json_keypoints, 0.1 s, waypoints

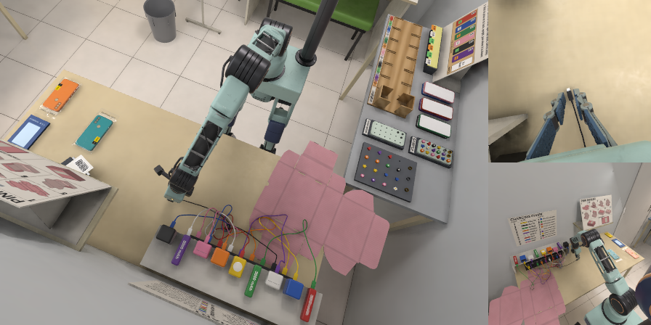R 606 -156 50, 1 -27 -96, -100 -4 0, 22. Base. Camera 819 102 1105, -38 -4 -92, -34 93 10
{"arm": {"points": [604.7, -124.4, 165.9, 627.4, -155.5, 50.3, 585.4, -157.3, 50.2]}, "base": [0.0, 0.0, 0.000]}

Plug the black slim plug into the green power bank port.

{"arm": {"points": [605.3, -120.1, 156.9, 628.0, -151.1, 41.3, 586.1, -153.0, 41.2]}, "base": [-0.1, -0.1, 0.000]}
